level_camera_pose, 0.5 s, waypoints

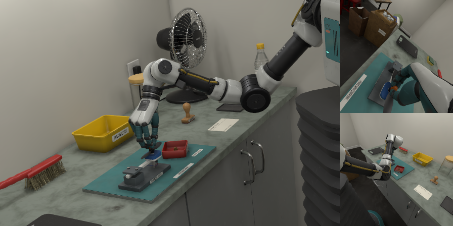R -147 634 1637, 1 100 0, -54 1 -84, 7, tips 16 35 124, 23 55 125, 6 58 125, -10 43 56, -22 41 51. Base. Camera 742, -4 31 95, 99 14 0
R463659659501600500446501416007t500500500i500500500m500500500r500500500l500500500 B500500500

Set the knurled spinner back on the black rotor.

R463658659500600500400500507000t501515495i499495498m499492496l501499501
